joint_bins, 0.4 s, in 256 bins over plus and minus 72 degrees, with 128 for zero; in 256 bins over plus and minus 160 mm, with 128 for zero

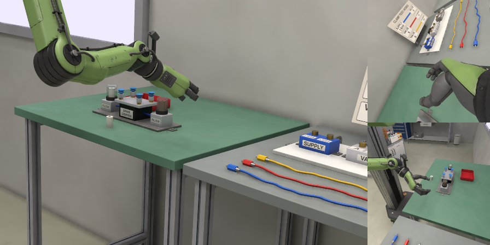R joints -15 31 111 -43 133, 497 -323 1007, 82 42 -39, 25 -88 -40, 58, tips 15 10 124, 24 83 126, 6 84 125, -10 40 66. Torso joints 871. Base. Camera -865 -1447 1354, 75 61 -25, 64 -77 4

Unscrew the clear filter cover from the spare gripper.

158 98 126 63 149 154 128 128 128 128 128 128 128 128 128 128 128 128 128 128 128 128
